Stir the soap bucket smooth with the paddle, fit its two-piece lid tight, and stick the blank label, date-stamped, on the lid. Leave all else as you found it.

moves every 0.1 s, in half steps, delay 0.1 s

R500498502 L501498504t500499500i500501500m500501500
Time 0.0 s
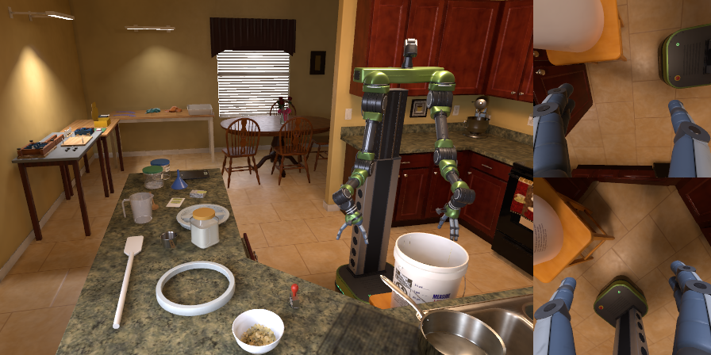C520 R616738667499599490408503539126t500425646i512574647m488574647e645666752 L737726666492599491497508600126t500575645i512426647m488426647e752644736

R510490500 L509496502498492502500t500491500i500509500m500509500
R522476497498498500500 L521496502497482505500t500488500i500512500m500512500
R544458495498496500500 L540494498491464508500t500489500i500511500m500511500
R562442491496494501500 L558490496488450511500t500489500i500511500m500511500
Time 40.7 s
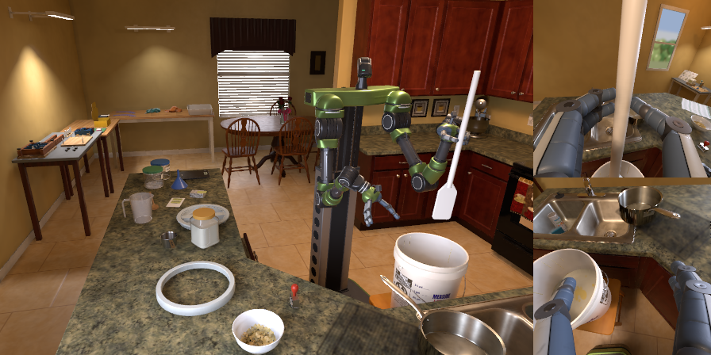C520 R627672593531564430409500459126t500425646i512574647m488574647e582691691 L697587603498511401400500502016t500518645i512485645m488485645e706663684

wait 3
R501498504
hold
hold
L493518497
L487542488502500500500
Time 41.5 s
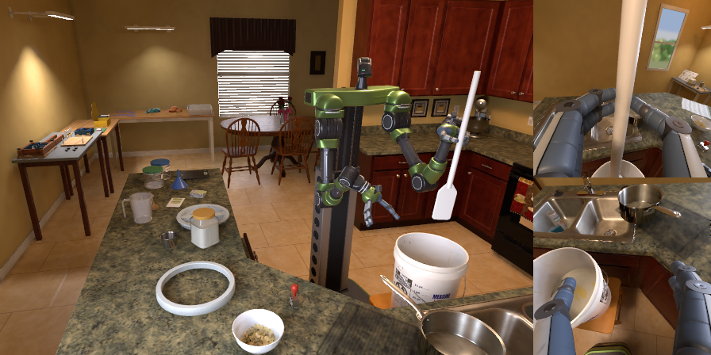C520 R627672594531564430409500459126t500425646i512574647m488574647e582691691 L697587603498511401400500502016t500518645i512485645m488485645e706663684

L479576478504500499500
L473600469506500499500
L468624464508500500500
L468640462508500500500
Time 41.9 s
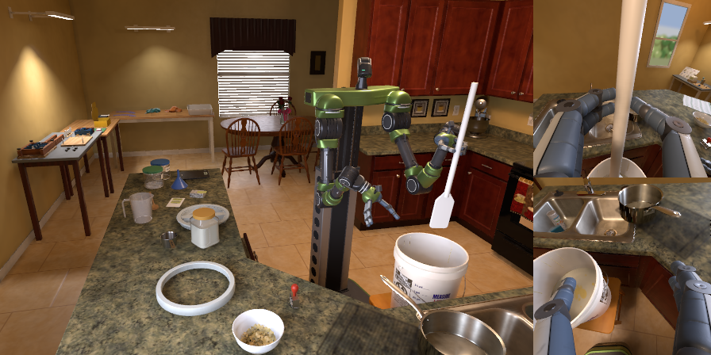C520 R627672594531564430409500459126t500425646i512574647m488574647e582691691 L694599599498513401400500502016t500518645i512485645m488485645e701668689

R500498502 L470652465508500500500
L476660472
L484664483504500499500
L491664494
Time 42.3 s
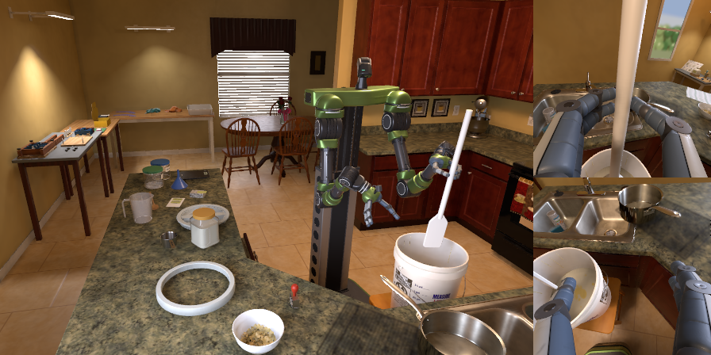C520 R627672593531564430409500459126t500425646i512574647m488574647e582691691 L689627592498517401400500502016t500518645i512485645m488485645e692680705

L496666499
L498666502
L500662498
L499658494
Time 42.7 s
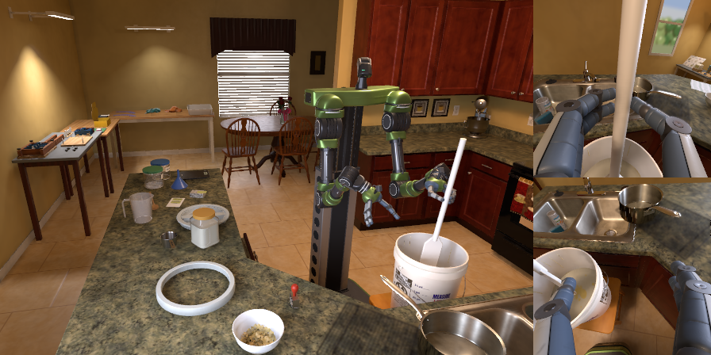C520 R627672594531564430409500459126t500425646i512574647m488574647e582691691 L688650592498517401400500502016t500518645i512485645m488485645e689686716

L500652488
L498646482
L499636478
L503628473
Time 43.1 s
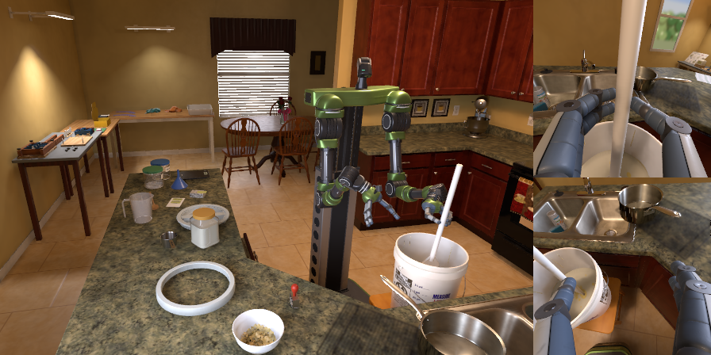C520 R627672594531564430409500459126t500425646i512574647m488574647e582691691 L688675589498517401400500502016t500518645i512485645m488485645e687688724

L517622464
L536616458
L560600483
L574576523t500475488i500520491m500521490
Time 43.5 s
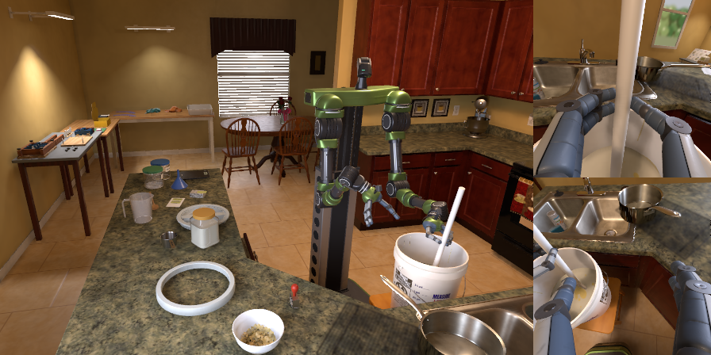C520 R627672593531564430409500459126t500425646i512574647m488574647e582691691 L693697583498517401400500502016t500518645i512485645m488485645e688687721

L567548574
L541526610
L491510622
L442502612
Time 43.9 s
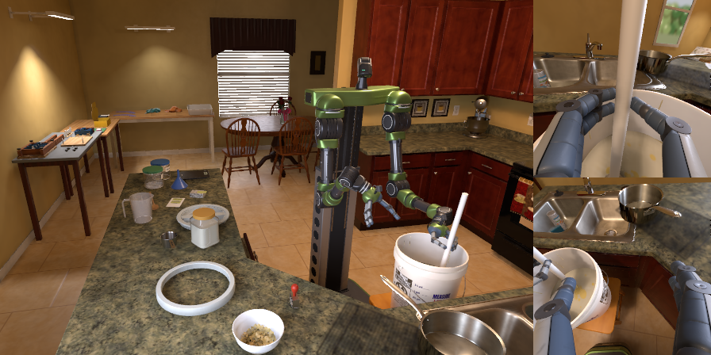C520 R627672593531565430409500459126t500425646i512574647m488574647e582691691 L701703594498517402400500502016t500518645i512485645m488485645e689689727

L397498575
L376498530
L376498475
L394500430
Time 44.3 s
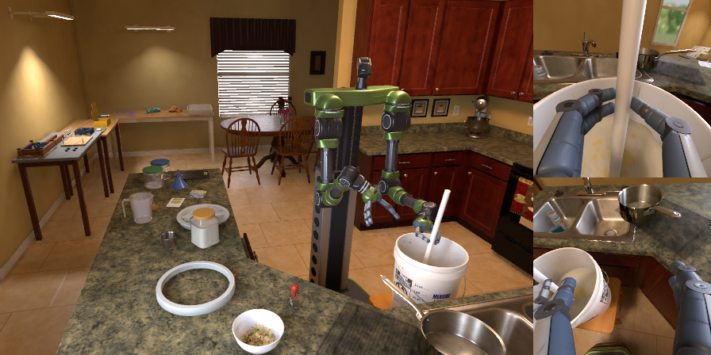C520 R627672594531564430409500459126t500425646i512574647m488574647e582691691 L686703605498518402400500502016t500518645i512485645m488485645e682691742

L435498393
L481498377
L537496382
L582496405
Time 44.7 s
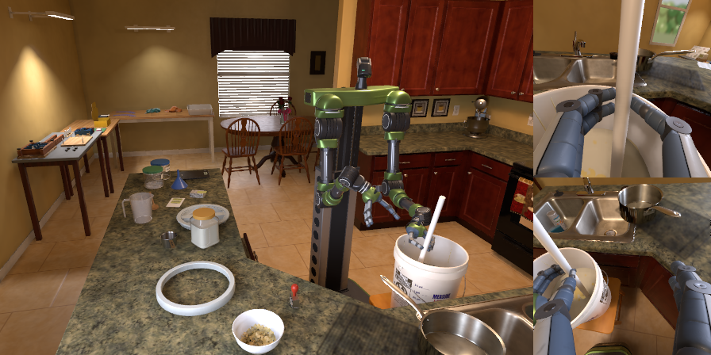C520 R627672593531564430409500459126t500425646i512574647m488574647e582691691 L676703588498517402400500502016t500518645i512485645m488485645e683690731

L616496451
L631496499
L617496553
L591498595
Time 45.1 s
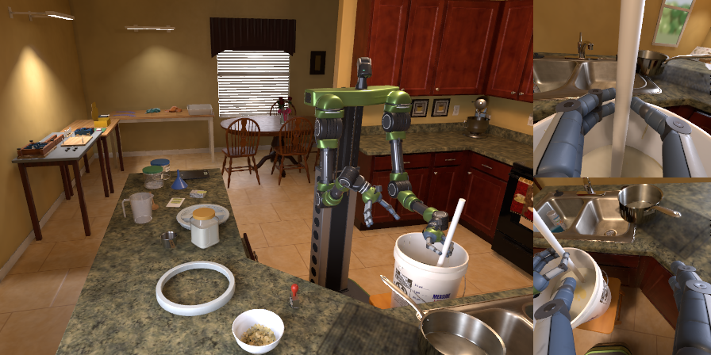C520 R627672593531565430409500459126t500425646i512574647m488574647e582691691 L693703580498517402400500502016t500518645i512485645m488485645e688687718

L540498622
L492498630
L437498611
L399498582
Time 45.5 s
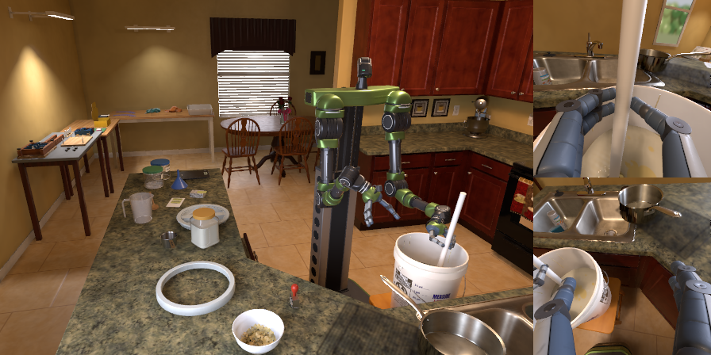C520 R627672594531564430409500459126t500425646i512574647m488574647e582691691 L700703598498518402400500502016t500518645i512485645m488485645e688690731

L376498530
L374498483
L396498432
L429498396
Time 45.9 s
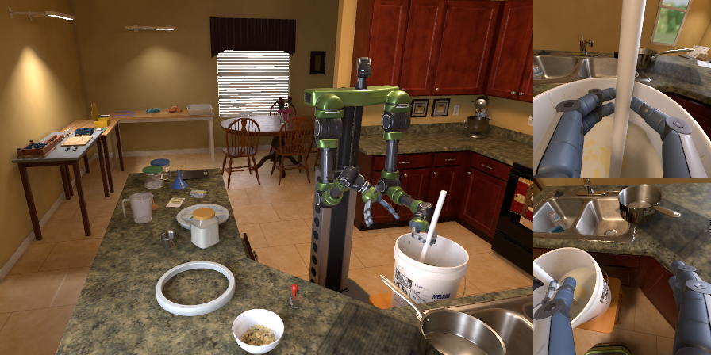C520 R627672594531564430409500459126t500425646i512574647m488574647e582691691 L681703603498518402400500502016t500518645i512485645m488485645e682691742

L483498377
L530498379
L580496406
L613496444
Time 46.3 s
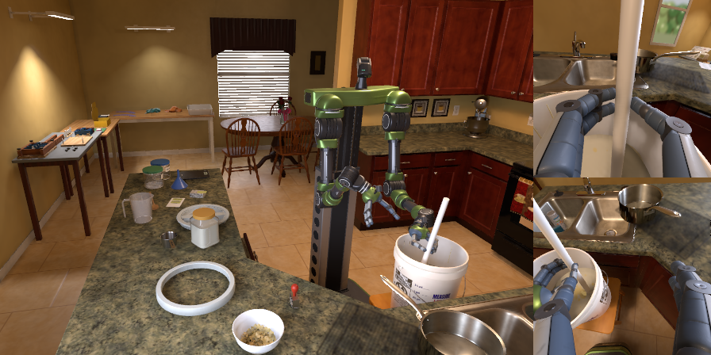C520 R627672593531565430409500459126t500425646i512574647m488574647e582691691 L678703584498517402400500502016t500518645i512485645m488485645e684689727

L627496500
L622496548
L591498593
L548498621
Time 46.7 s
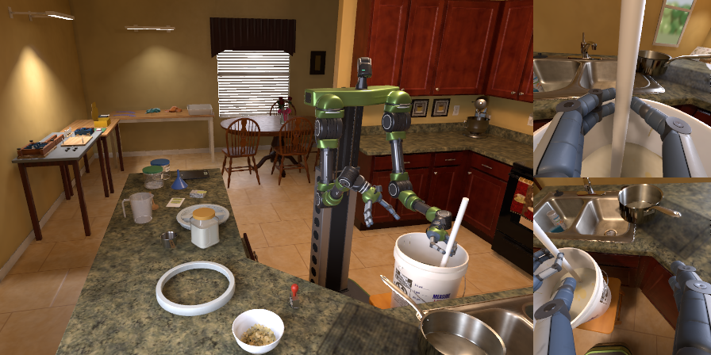C520 R627672593531565430409500459126t500425646i512574647m488574647e582691691 L697703583498517402400500502016t500518645i512485645m488485645e689687719

L492498628
L443498618
L401498582
L378498540
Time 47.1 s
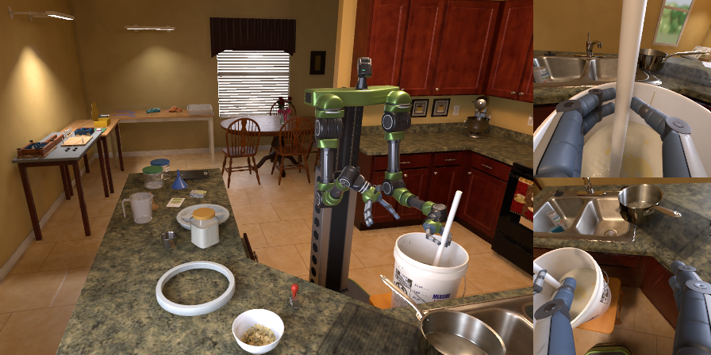C520 R627672594531564430409500459126t500425646i512574647m488574647e582691691 L697703602498518402400500502016t500518645i512485645m488485645e686691735

L383498498
L404500473t500474487m500520491
L441498471
hold
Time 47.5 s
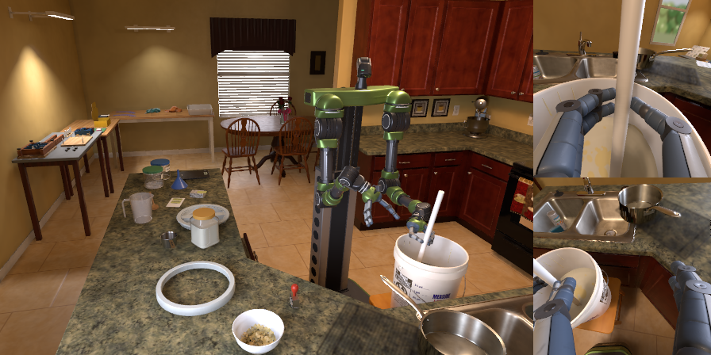C520 R627672594531564430409500459126t500425646i512574647m488574647e582691691 L679703602498518402400500502016t500518644i512485645m488485645e682691742

L489498496
L496498503
hold
hold
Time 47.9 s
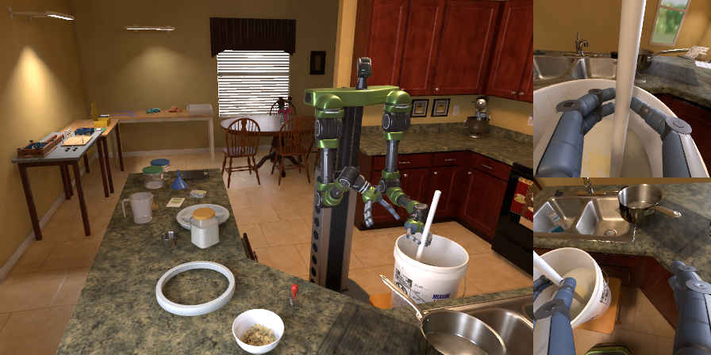C520 R627672594531564430409500459126t500425646i512574647m488574647e582691691 L677703601498517402400500502016t500517644i512485645m488485645e682691741

L480498482
L465498458
L459498423
L474498395
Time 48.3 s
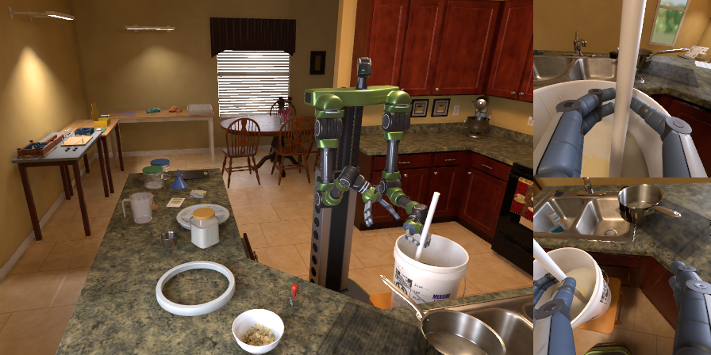C520 R627672594531564430409500459126t500425646i512574647m488574647e582691691 L674703597498517402400500502015t500517644i512485645m488485645e682691739

L512498383
L554498387
L596496411
L623496444
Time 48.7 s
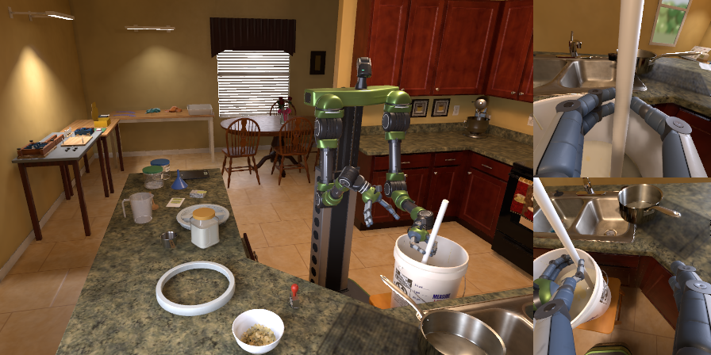C520 R627672593531564430409500459126t500425646i512574647m488574647e582691691 L676704579498517402400500502016t500517644i512485646m488485645e684688722

L636496486
L636496527
L620496567
L597498600
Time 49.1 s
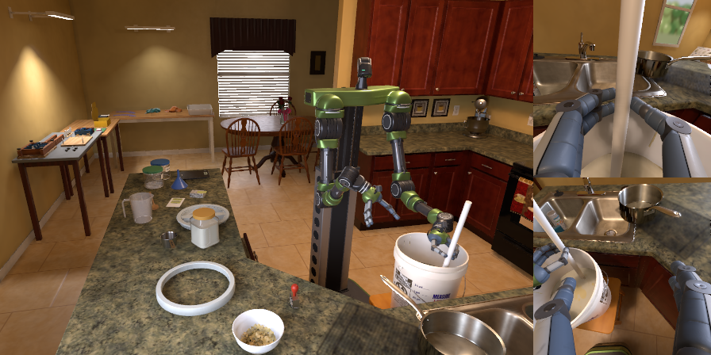C520 R627672593531564430409500459126t500425646i512574647m488574647e582691691 L697703576498517402400500502016t500517644i512485646m488485645e690684713

L561498624
L522498636
L477498636
L438498625
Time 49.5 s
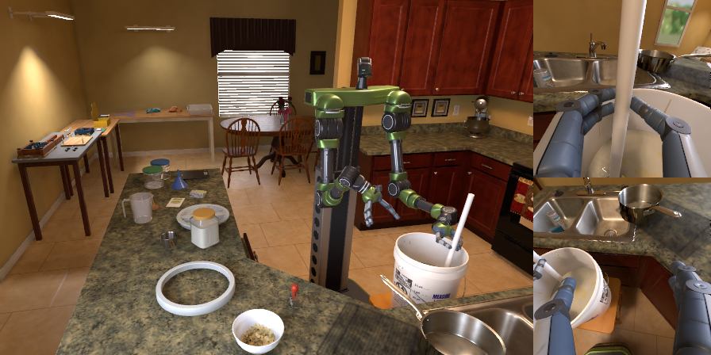C520 R627672594531564430409500459126t500425646i512574647m488574647e582691691 L706703595498517402400500502016t500517644i512485645m488485645e690689726

L402498598
L379498566
L366498524
L365500487
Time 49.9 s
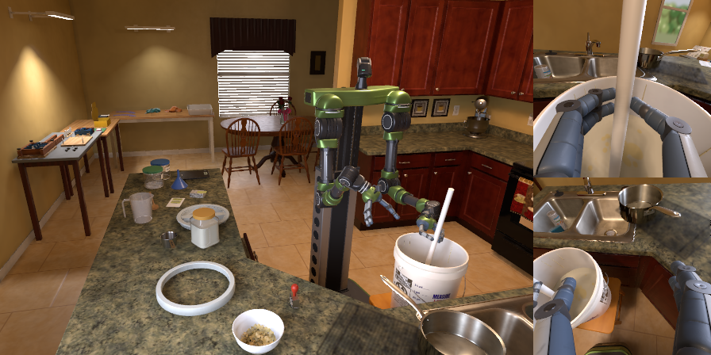C520 R627672594531564430409500459126t500425646i512574647m488574647e582691691 L692703610498518402400500502016t500517644i512485646m488485645e682691744

L378498446
L398498413
L433498385
L469498370
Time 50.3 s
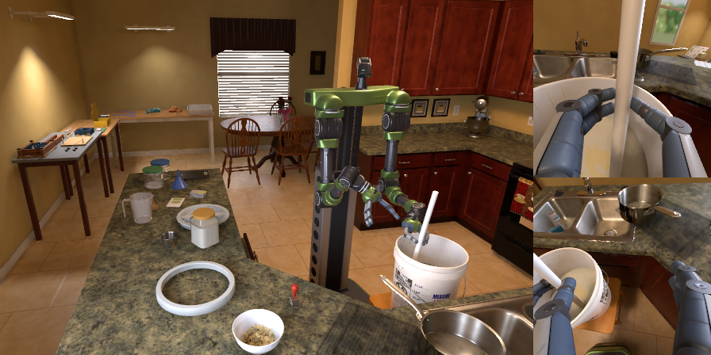C520 R627672594531564430409500459126t500425646i512574647m488574647e582691691 L673703601499518402400500501016t500517644i512485646m488485645e681691743

L515498368
L554496376
L592496401
L619496432
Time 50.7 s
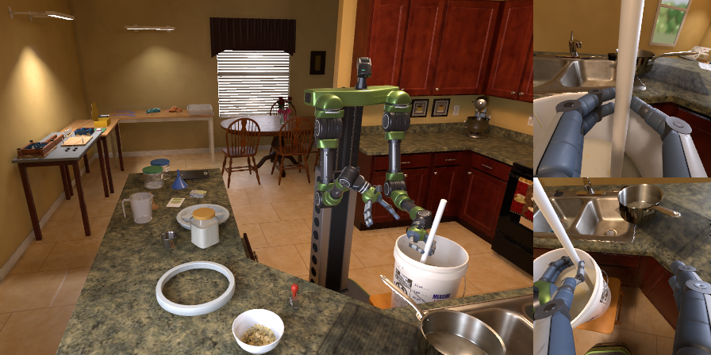C520 R627672593531564430409500459126t500425646i512574647m488574647e582691691 L675704580498517402400500502016t500517644i512485646m488485645e683688723

L634496476
L638496514
L626496557
L605498591
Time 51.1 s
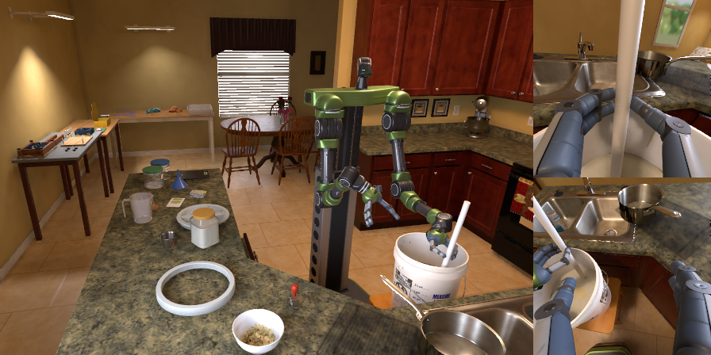C520 R627672593531564430409500459126t500425646i512574647m488574647e582691691 L695703575498517402400500502016t500517644i512485646m488485645e690684713

L570498618
L534498634
L488498637
L449498629
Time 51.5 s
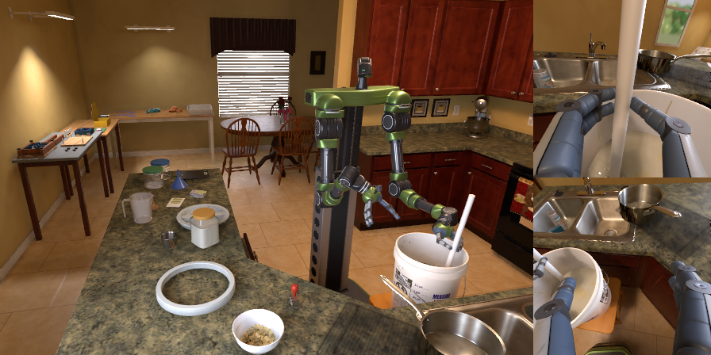C520 R627672594531564430409500459126t500425646i512574647m488574647e582691691 L707703593498517402400500502016t500517644i512485646m488485645e691688724

L410498607
L383498577
L368498536
L365498498
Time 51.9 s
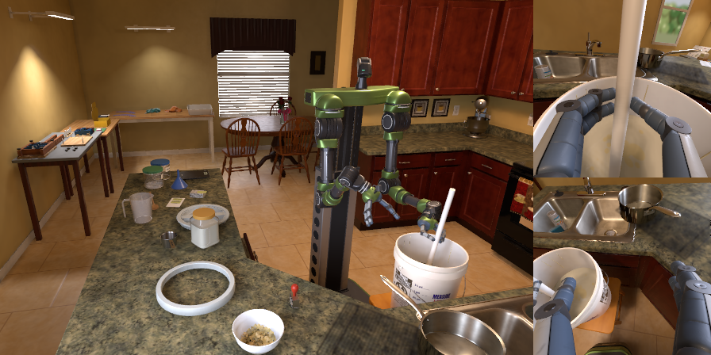C520 R627672594531564430409500459126t500425646i512574647m488574647e582691691 L693703609498518402400500502016t500517644i512485646m488485645e682691743

L374498455
L391498420i500521490m500520492
L424498389
L459496372
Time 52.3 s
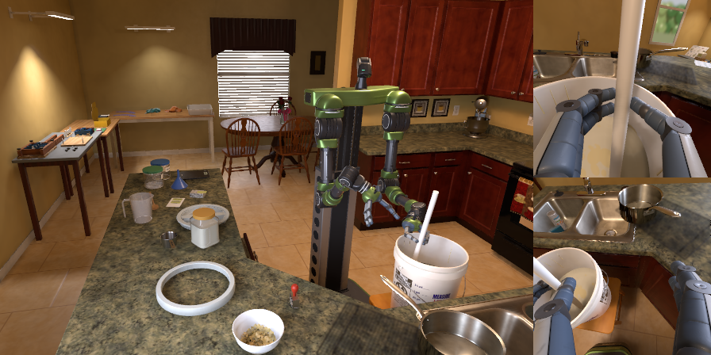C520 R627672594531564430409500459126t500425646i512574647m488574647e582691691 L674703602499518402400500502016t500517644i512485646m488485645e681691744

L503496367
L543496373500500500500
L583496397
L613496423
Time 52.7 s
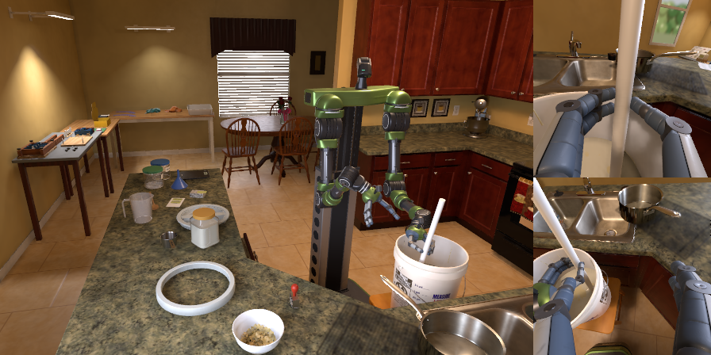C520 R627672593531564430409500459126t500425646i512574647m488574647e582691691 L674703581498517402400500502016t500517644i512485646m488485645e683689724

L632496464
L640496504
L631498548
L611498583
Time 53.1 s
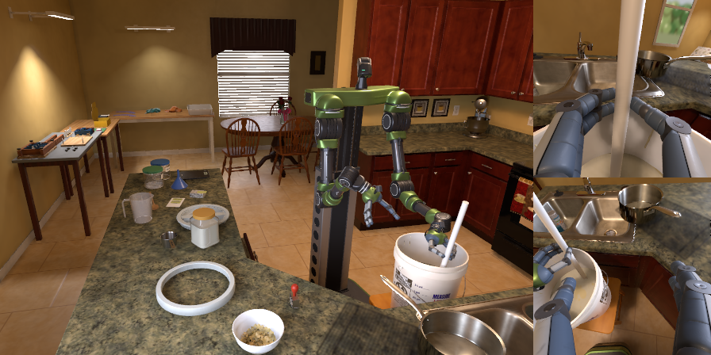C520 R627672593531565430409500459126t500425646i512574647m488574647e582691691 L694703575498518402400500502016t500517644i512485646m488485646e689685713

L579498612
L544498632
L500498637
L460498633
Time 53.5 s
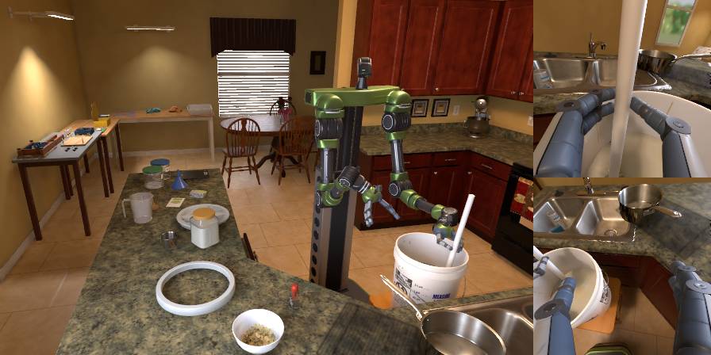C520 R627672594531564430409500459126t500425646i512574647m488574647e582691691 L706703595498518402400500502016t500517644i512485645m488484646e690689728

L419498611
L393498586
L388498552
L399498527
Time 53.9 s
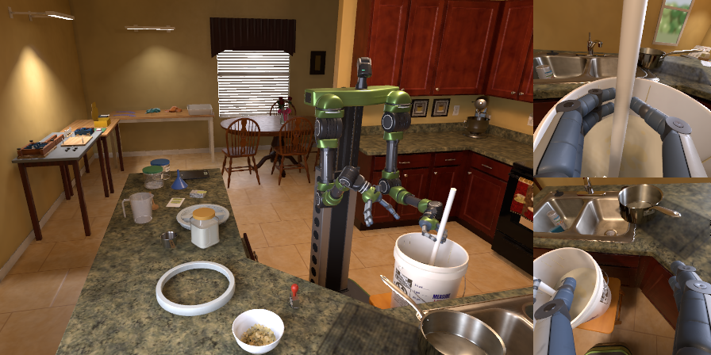C520 R627672594531564430409500459126t500425646i512574647m488574647e582691691 L695703609499518402400500501016t500517644i512485645m488484646e683691742

L433498510
L462498504
hold
hold
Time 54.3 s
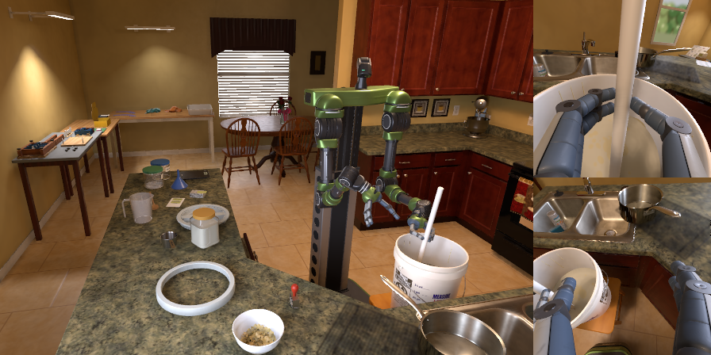C520 R627672593531564430409500459126t500425646i512574647m488574647e582691691 L684703611499518402400500501016t500517644i512485645m488485646e680692749

hold
L476500491
L450500476
L427498444
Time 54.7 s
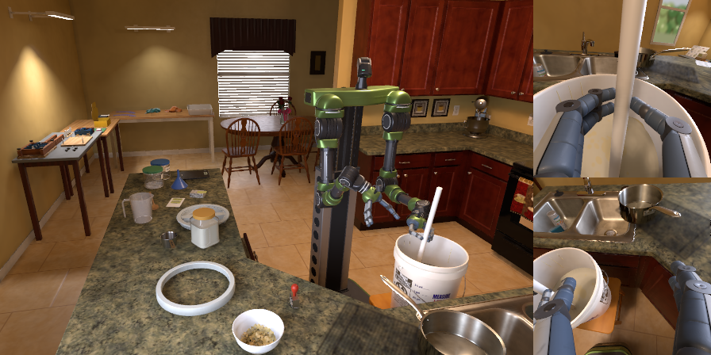C520 R627672594531564430409500459126t500425646i512574647m488574647e582691691 L682703610499518402400500501016t500517644i512485645m488484646e680692749

L421498414
L437496386
L467498370
L509496367
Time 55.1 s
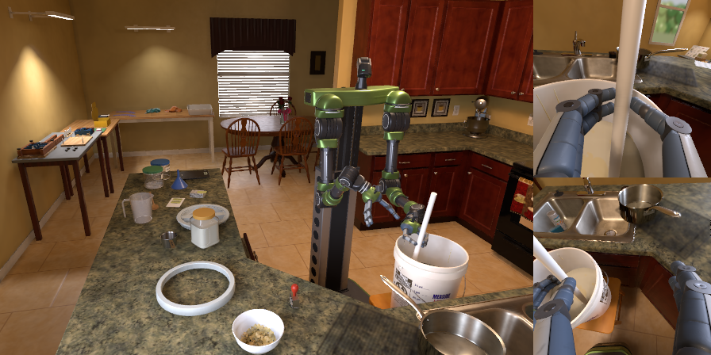C520 R627672594531564430409500459126t500425646i512574647m488574647e582691691 L671703596499518402400500501016t500517644i512485646m488485646e682691740

L548496376
L587496400
L616496431
L633496472
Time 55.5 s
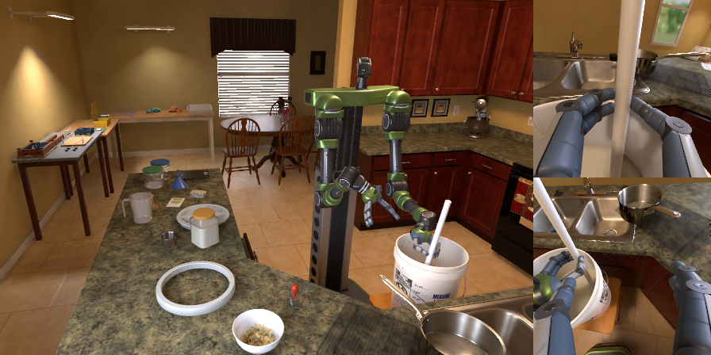C520 R627672593531565430409500459126t500425646i512574647m488574647e582691691 L678703577498518402400500502016t500517644i512485646m488485646e684687719

L639496510
L628498553
L608498586
L573498616
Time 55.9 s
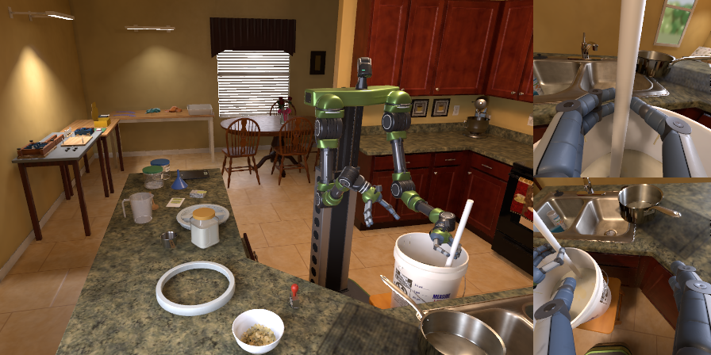C520 R627672593531564430409500459126t500425646i512574647m488574647e582691691 L700703578498518402400500502016t500517644i512485645m488485646e691685714

L538498633
L494498638
L454498630
L414498608
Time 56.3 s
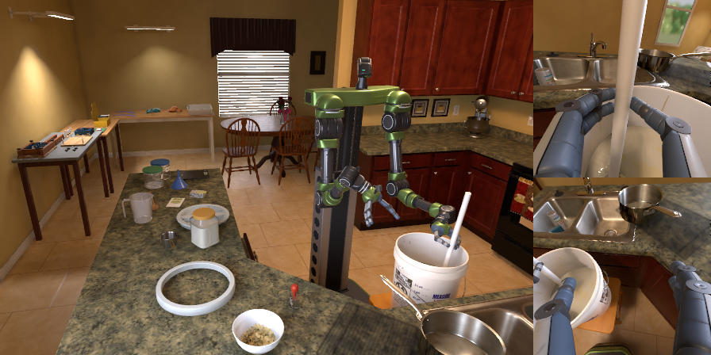C520 R627672594531564430409500459126t500425646i512574647m488574647e582691691 L704703601498518402400500502016t500517644i512485645m488484646e687690734

L386498581
L370498541
L364498504
L373498459
